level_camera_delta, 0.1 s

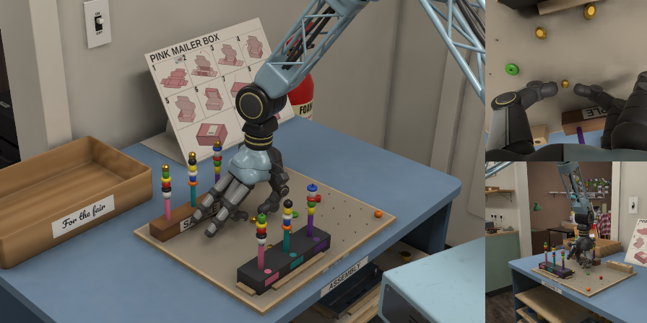R 32 890 1353, -5 100 -4, -85 -6 -52, 26, tips 0 -26 157, 30 125 157, 0 23 160, -30 125 157. Camera 919, 1 49 87, 100 -1 0

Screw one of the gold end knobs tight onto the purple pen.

R500511500500500500496t500500501i500499500m500499500r500499500
